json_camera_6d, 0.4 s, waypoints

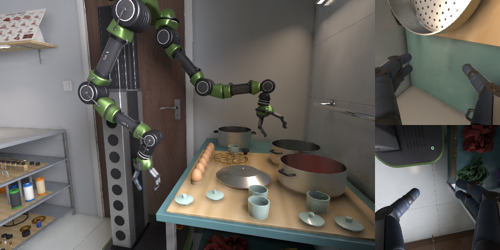R -184 287 967, 16 98 14, 96 -12 -26, 64, tips 0 -41 146, 12 40 146, -12 40 146. L 467 26 1121, 48 88 5, -84 44 30, 90, tips 0 54 146, 12 -53 147, -12 -53 147. Base. Camera 1163, -1 -98 -18
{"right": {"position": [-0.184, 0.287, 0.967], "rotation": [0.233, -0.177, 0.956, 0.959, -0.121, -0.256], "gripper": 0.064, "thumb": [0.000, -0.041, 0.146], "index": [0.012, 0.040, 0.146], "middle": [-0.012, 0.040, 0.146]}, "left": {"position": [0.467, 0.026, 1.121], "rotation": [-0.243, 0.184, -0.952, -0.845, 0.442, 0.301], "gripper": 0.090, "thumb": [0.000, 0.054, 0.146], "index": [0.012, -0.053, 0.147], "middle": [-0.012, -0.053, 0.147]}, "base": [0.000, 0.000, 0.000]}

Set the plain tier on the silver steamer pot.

{"right": {"position": [-0.184, 0.287, 0.967], "rotation": [0.233, -0.177, 0.956, 0.959, -0.121, -0.256], "gripper": 0.064, "thumb": [0.000, -0.041, 0.145], "index": [0.012, 0.041, 0.146], "middle": [-0.012, 0.041, 0.146]}, "left": {"position": [0.408, 0.046, 1.018], "rotation": [-0.265, 0.177, -0.948, -0.840, 0.440, 0.317], "gripper": 0.059, "thumb": [0.000, 0.037, 0.146], "index": [0.012, -0.036, 0.147], "middle": [-0.012, -0.036, 0.147]}, "base": [0.000, 0.000, 0.000]}
